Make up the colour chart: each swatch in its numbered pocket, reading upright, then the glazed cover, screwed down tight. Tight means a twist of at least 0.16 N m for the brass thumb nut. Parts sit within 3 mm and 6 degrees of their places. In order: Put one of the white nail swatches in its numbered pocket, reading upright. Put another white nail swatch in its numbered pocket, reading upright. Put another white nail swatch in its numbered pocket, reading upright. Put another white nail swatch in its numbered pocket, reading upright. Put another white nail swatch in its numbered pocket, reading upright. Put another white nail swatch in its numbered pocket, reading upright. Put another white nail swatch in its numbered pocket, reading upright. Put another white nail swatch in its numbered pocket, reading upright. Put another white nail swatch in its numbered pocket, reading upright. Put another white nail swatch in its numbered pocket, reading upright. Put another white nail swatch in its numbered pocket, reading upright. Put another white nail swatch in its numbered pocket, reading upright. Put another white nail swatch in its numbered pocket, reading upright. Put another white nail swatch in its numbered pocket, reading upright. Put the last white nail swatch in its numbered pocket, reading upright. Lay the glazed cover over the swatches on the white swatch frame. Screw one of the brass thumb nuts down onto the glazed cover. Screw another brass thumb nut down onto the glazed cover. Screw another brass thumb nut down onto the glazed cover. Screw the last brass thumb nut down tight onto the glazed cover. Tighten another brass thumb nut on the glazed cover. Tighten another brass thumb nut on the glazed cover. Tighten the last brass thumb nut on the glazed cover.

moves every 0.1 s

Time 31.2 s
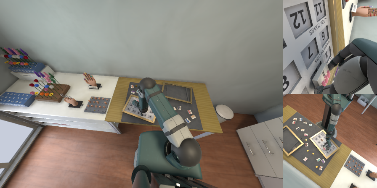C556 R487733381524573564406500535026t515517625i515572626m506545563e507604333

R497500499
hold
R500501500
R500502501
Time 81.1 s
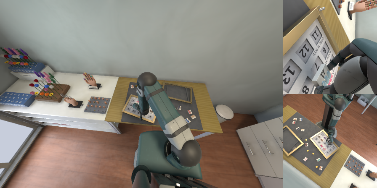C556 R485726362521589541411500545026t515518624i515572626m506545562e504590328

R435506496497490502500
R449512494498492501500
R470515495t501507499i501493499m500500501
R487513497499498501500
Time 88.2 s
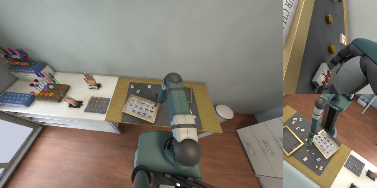C556 R544736400541586530442499581025t515518624i515572625m506543572e543603343

R486501492499497500500m500500497
R487502493500497500500m500500497
R492503496t500508499m500500497
R496504498501498499500
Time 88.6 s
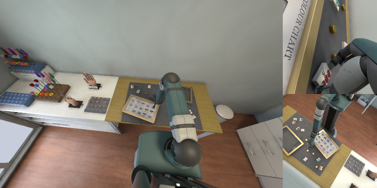C556 R539736397540586531438500579025t515518624i515573625m506543569e540603342

R499504498504495495500m500500497
R499503497508490490500
R499502497512488487500m500500497
R499502497512488487500
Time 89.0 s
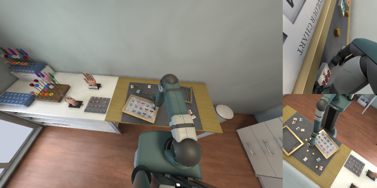C556 R538737397545578544430500571025t515518624i515573625m506543566e539606343

R500502498508493492500t501508499m500501498
hold
R500500500
Rm500501499
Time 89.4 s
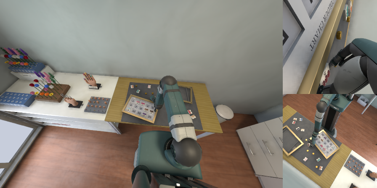C556 R539737397547571552425500567025t515518624i515573625m506544564e538609343

Rt500506499i500494499
Rt500502500i500498500
Rt500499500i500501500m500499501
Rt500497500i500503500
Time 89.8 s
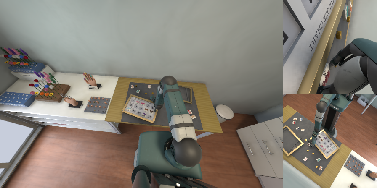C556 R538737397547571552425500567027t515517624i515574625m506545563e538609343

Rt500496500i500504500
Rt500496500
Rt500498500i500503500m500500503
Ri500502500m500500506
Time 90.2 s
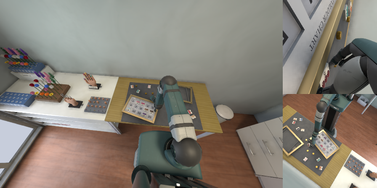C556 R538737397547571552425500567032t515514624i515578625m506544565e538609343

R500498500i500502500m500499507
R500491500500501501500m500500506
R500483501500503504500m500500504
R501481501499510513500m500500503
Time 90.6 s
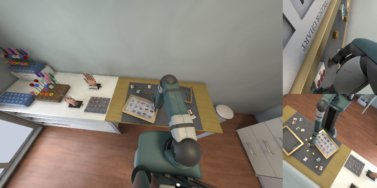C556 R538734397546572552427498568033t515514624i515579625m506543572e538606343

R503484502498518523500
R504490502497526533500m500500501
R505495502497531539500
R505497502497534542500
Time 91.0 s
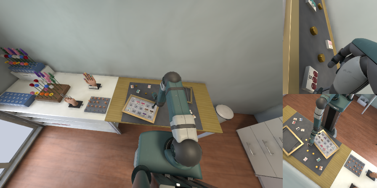C556 R539730397526590536458477588033t515513624i515579625m506543574e541600342

R506499502497535543500
R506500501498535543500
R506501500499535543500
R506501499500534542500
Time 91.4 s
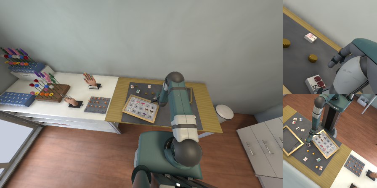C556 R539730397489595529513473595033t515513624i515579625m506543574e545601342

R506502498500533540500
R504505498500527534500
R503508498500521526500
R502510499500512515500
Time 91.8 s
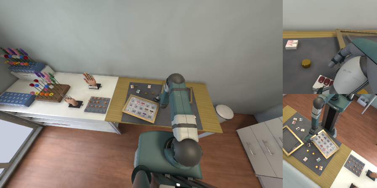C556 R539731397456581539560494579033t515513624i515579625m506543574e547605343

R502511500500505506500
R501507500
hold
hold
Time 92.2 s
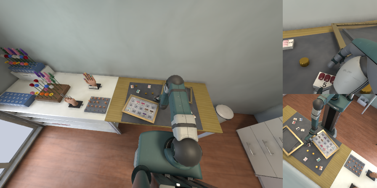C556 R540734397452577543566500575033t515513624i515579625m506543574e548608343

R501506500499499499500t500506500i500494500
R501511500t500512500i500488500
R501510500499499499500t500501500i500498500
Rt500505499i500496499m500500499
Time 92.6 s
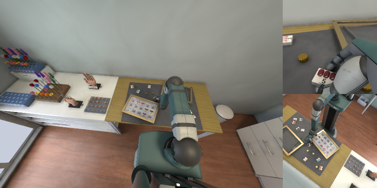C556 R540737397453578541566500575023t515520625i515573625m506543574e548611343

Rt500503500i500496500m500501500
Rt500504500i500496500
Rt500503500i500497500m500500501
R500500500499499499500t500501500i500499500
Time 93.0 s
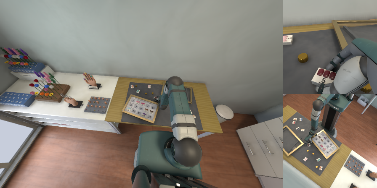C556 R540737397453578541566500575019t515523624i515570625m506544574e548611343

R499499501495494494500t500505499i500495499m500500498
R498498503490488487500t501507499i501493499m500500497
R498497504487481481500t500507499m500500497
R498497504486476478500t500508499i501493499m500500497
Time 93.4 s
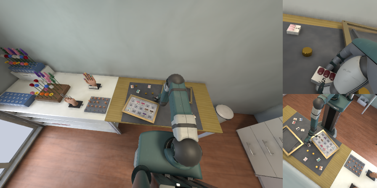C556 R540737397464591522550499587017t516524624i516569625m506544571e547606343

R497498503489476479500i501492499m500500497
R497499502492480484500m500500497
R498500501496488490500i501492498m500500497
R499498500498495496500
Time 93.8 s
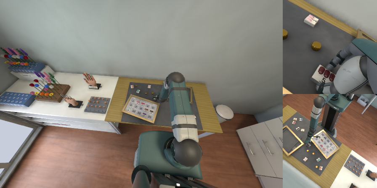C556 R540737397480598506527500596017t516524625i516569625m506544568e546601342

R499491498m500500497
R498482494500501501500
R494475481501502503500m500500497
R489474466502503504500
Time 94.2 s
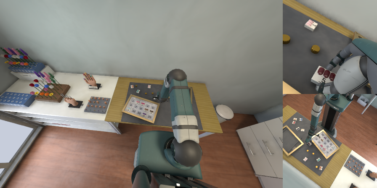C556 R538729392478597507529500596017t515524625i516569625m506544565e545595341

R483483450502504506500
R480494441502504507500m500501498
R482505445502504507500
R485512457502503506500
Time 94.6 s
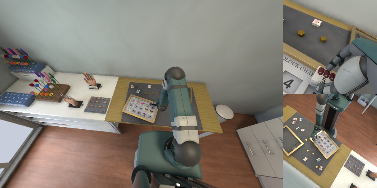C556 R532727371470595512534500594018t515524625i516569625m506545562e542590340

R491516475
R495515489
R498509497
hold
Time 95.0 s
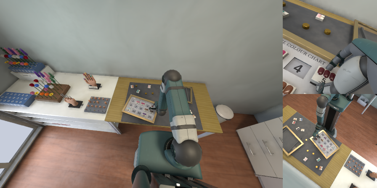C556 R530732366468594512534500594018t515524625i516569625m506545562e539597341

hold
R500501501
R500503501499499499500
R501504500
R500504500500500500500
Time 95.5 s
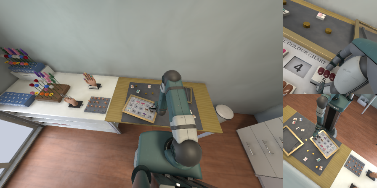C556 R530733366468594511534500594018t515524625i516569625m506545562e539597341

R500503500
R500502500
R500501500
hold
hold
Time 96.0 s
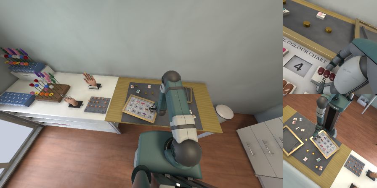C556 R530734366468594512534500594018t515524625i516569625m506545562e539598342

Rt500504499i500496499
Rt501500500i500499500
Rt500498500i500502500
Rt500496500i500503500
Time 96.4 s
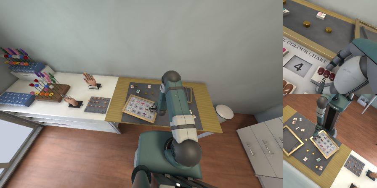C556 R530734366468594512534500594020t515523625i515570625m506545562e539598342

hold
Rt500498500i500502500
Rt500499500i500501500
Rt500499500
hold
Ri500499500
R500499500
R500496500
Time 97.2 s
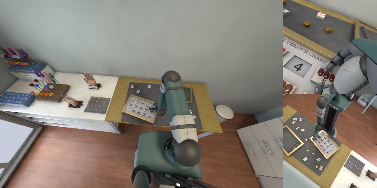C556 R530734366468594512534500594024t515520624i515572625m506545562e539598341

R500494500i500501500m500499503
R500492500m500499507
R500494499m500499509
R500496500m500499507
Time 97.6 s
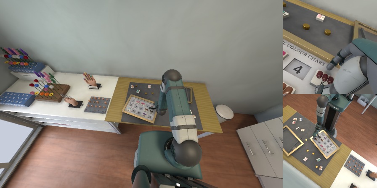C556 R530732366468594512534500594023t515520624i515573625m506543568e539596341

R500499500t500501500m500500505
hold
Rm500501502
R501496500t500491500i500509500
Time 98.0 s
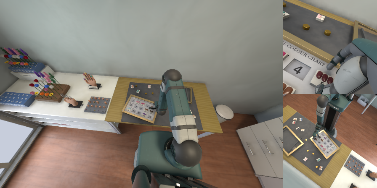C556 R530731366468594512534500594023t515520624i515573625m506543573e539595341

R503488500m500500501
R512482499500504501500
R526480497501509502500
R542485496502514503500
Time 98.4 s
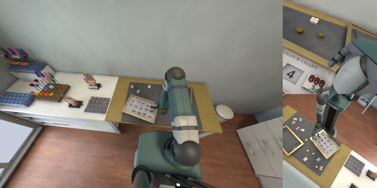C556 R535725366468594514539500592036t515512625i515582625m506544574e544589339

R556493495502519503500
R565499494503522504500
R568501493503523504500
R569502493503523504500
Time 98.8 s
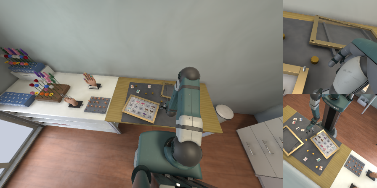C556 R559723365468591527564500577036t515511624i515582625m506544574e561589338

R569505493504523503500
R563512494504520503500
R551522495503516502500
R534526496502510501500
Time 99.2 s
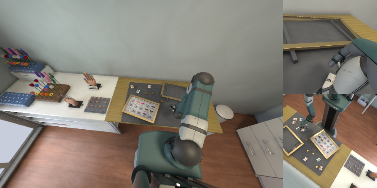C556 R583728364473588539583500556036t515511624i515582625m506544574e579595334

R518522497501505500500
R508513498
R503506499
hold
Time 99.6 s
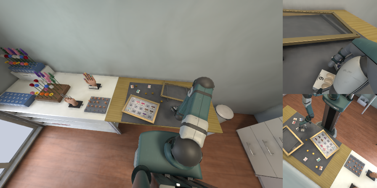C556 R587734363475588541585500552036t515511624i515582625m506544574e583602334

hold
hold
R501505499t500506500i500495500
R501510499
R501509499i500495500
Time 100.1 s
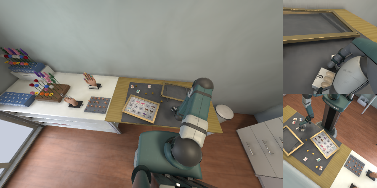C556 R588736363475588541585500552031t515515625i515578625m506544574e583604334

R500504500t500504500i500495500
Rt500504500i500495500
R500500500499499500500t500504500
R500499502494493496500t500502500
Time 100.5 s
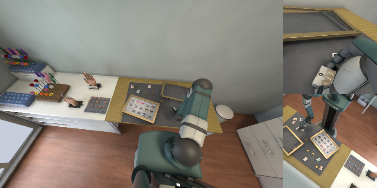C556 R588737363475588541585500552026t515518625i515574625m506544574e583605334

R500498503487485491500t500506499i500494499m500500497
R499498504483476486500t500507499
R498499505482470482500t500509499i501491499m500500497
R497499505483466480500m500500497
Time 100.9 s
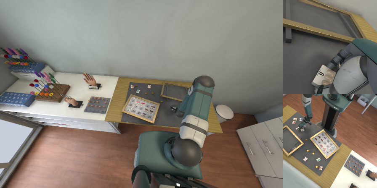C556 R588737363484598515566499575025t516519625i515574625m506544571e581599334

R496499503485464478500m500500497
R495500502488463477500m500500497
R494501501492464476500m500500497
R494501500495465474500
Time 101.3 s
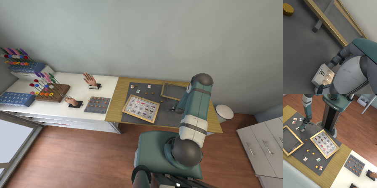C556 R587737364514599498520499598024t516519625i515574626m506544568e577596335

R495502498498465472500m500500497
R495503497501467470500
R495503496504471470500m500500497
R496503496507476472500
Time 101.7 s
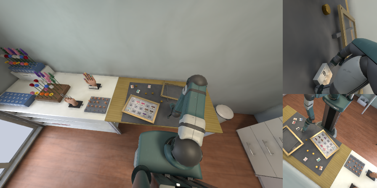C556 R587737363551585514474500597024t515519625i515574626m506544565e574603338

R497503497507482477500
R498502498505490486500m500501499
R499500499
R498492500501499499500
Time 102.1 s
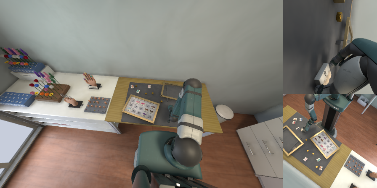C556 R586737363564571529458500591025t515519625i515574626m506544563e573610339

R494483500500499500500t500507499i501492499
R480472502500496501500m500500501
R464468503499492502500
R448476505499488503500t500506499i501493499
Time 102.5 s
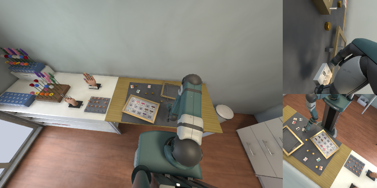C556 R578727364561572533453500588025t515519625i515574626m506545563e567600339

R437489506498486504500m500500501
R432497506498485504500
R431499506498484504500t500508499i500492499
R430499507498484504500
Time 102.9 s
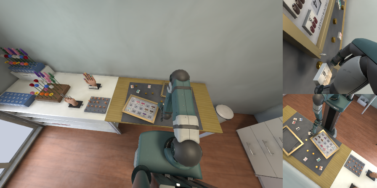C556 R552724366550575542436500577025t515519625i516574626m506545564e547596341

R429500507497484504500m500500499
R429500507497485504500
R428500507497485503500t500506499i501494499
R428499507496486503500t500505499i501495499m500500501
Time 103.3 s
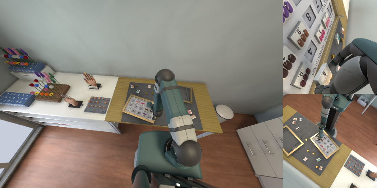C556 R524725368537579548421499561025t515519625i515574626m506545564e527593338

R428499507496487503500t500504499i501496499m500500502
R429500507496488503500t500506499i500494499m500500503
R428500506497488502500t500508499i500492499m500500501
R428500506496489502500t501509499i501492499m500500499
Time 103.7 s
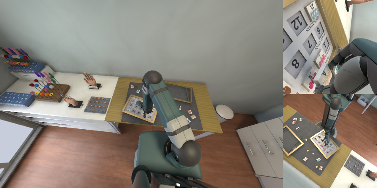C556 R495725371526583550411500546026t515519624i515573625m506545566e510591332

R430501506496490502500i501492499m500500498
R441509505497492502500m500500498
R454516503498494502500
R473519501
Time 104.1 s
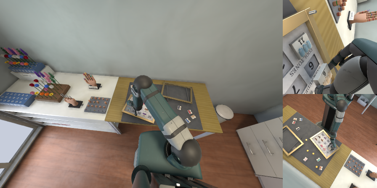C556 R472728373519585548407500536025t515519624i515573626m506545564e499595327

R487516500499499501500
R496509499
hold
hold
